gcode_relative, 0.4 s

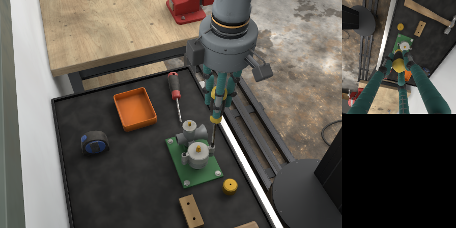R 615 30 1207, 2 1 -100, 47 88 2, 31. Base. Camera 850 456 1775, -18 -60 -78, -95 32 -2

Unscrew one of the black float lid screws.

G91 G1 X0.7 Y0.6 Z0.1 A-0.2 B0.1 C51.0 S0.9
